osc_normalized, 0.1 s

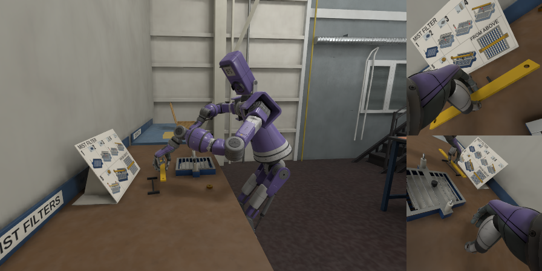R 402 -194 137, -1 0 -100, 86 50 -1, 46, tips 15 16 125, 24 77 126, 6 77 126, -10 40 66. L 606 255 76, 1 0 -100, -99 -15 -1, 21, tips 14 -29 124, 24 -64 126, 6 -65 125, -10 -43 56. Base. Camera 483 1318 465, -9 -98 -19, -100 9 0

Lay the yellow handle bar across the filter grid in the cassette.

[0.000, 0.000, 0.000, 0.000, 0.000, 0.000, 0.03, 0.000, 0.000, 0.000, 0.000, 0.000, 0.000, 0.000, 0.000, 0.000, 0.000, 0.000, 0.000, -0.096, -0.094, 0.029, 0.012, 0.008, -0.018, 0.88, 0.000, 0.000, 0.000, -0.002, 0.005, -0.006, 0.000, 0.000, 0.000, 0.000, 0.000, 0.000, 0.000, 0.000, 0.000]
